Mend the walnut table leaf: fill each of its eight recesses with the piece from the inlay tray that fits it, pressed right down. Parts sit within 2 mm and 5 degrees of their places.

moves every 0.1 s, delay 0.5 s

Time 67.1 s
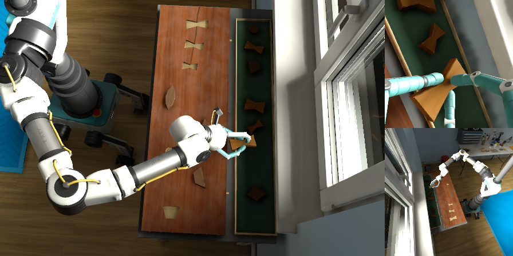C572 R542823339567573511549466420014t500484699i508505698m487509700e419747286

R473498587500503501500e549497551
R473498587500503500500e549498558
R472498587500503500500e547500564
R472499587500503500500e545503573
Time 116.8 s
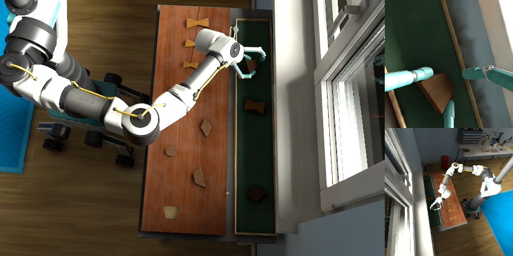C572 R555828416561577515558469425048t500468700i524514699m473516700e461756332

R455499436500532500500i501501500
R455499435499532501500
R455499435499532501500t500501500m502498499
R456499435499533501500e480496476
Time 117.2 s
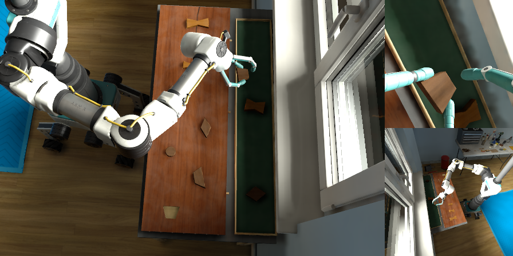C572 R545822401563578504544469416046t500469699i523513699m473516700e456750321

R456499435499533501500
R457499435499533501500
R457499434499533501500t500502499
R457499434499533501500m502497499
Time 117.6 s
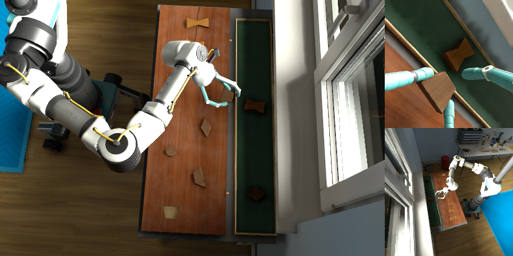C572 R532822381562577486517469406048t500469700i524514699m472516700e449748311

R457499434499532501500t500503499i499500500m503497499
R457499434499532501500t500504499i497498499m505495499
R458499434499532500500t500505499e467503475
R458500433499532500500i497498500m506495499
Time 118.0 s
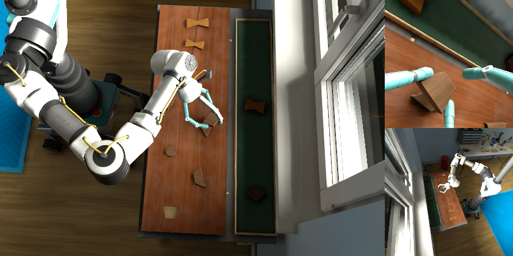C572 R515822355550578462478469407048t500468700i524514699m473516700e441747303

R459501434499532500500m505495499e464497477
R460503436500531501500i499500500m504495499e464496479
R465505444500529501500t500503500i502501500m502495499e470498483
R472505455500524500500t500502500m502496499e474502486
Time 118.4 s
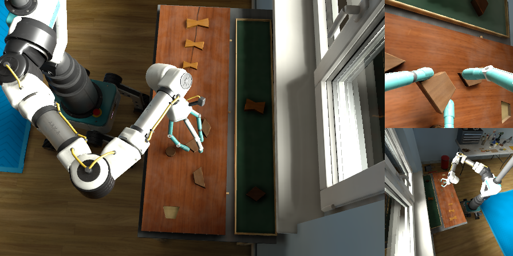C572 R499822332533578447447469421047t500469699i523514699m473516699e432748294

R480505469499517500500i503501500m502497499
R488502482499510500500t500502500m502498500
R494501493i502501501
R498500498t500503499i499500500m503496499
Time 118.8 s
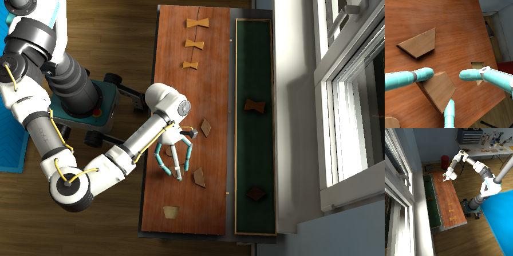C572 R486823312515578439425469442044t500469699i521512699m474516700e420747287

hold
Ri499500500m503497499
Rt500503500m503496499
Rt500504500i498499500m505495499
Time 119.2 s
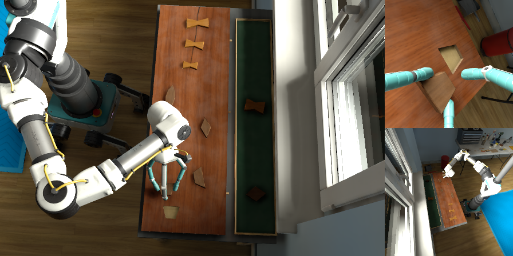C572 R476825296498578437412469464047t500469699i523513699m473516700e413748283

hold
R500499497i499499499m504496499
R502500492t500503499i501500500m503496499
R505502481t500502499i502501500m502497499
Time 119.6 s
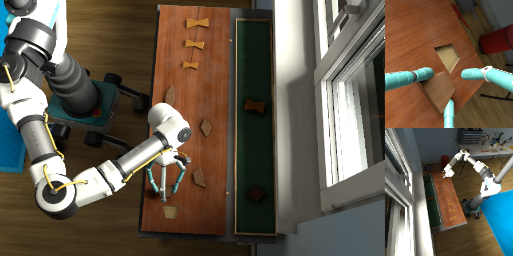C572 R475825295497578437412469466046t500469699i523513699m473516700e413748283

R508503473500501500500
R509505466i502501501m502498500
R510505465t500504500i499500500m504496499
R507506471i497499500m505495499
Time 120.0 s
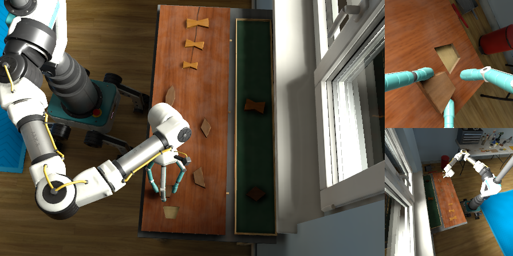C572 R475825295497578437412469465045t500469700i521512699m473516700e413748283

R505506480
R503507490i500499500m504495499
R501506496t500502499i502501500m502496499
R500505500m502497499
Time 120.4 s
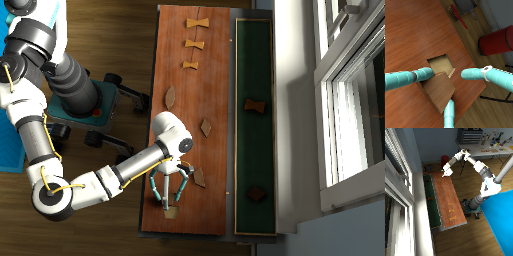C572 R477826289496578437411468466046t500469699i523513699m473516699e410749282

R499504501t500501500m501498500
R499503501t500501500i499499500m501499500
R499502501t500500501i499499500m500501500
Rt500499500i501500500m499501500
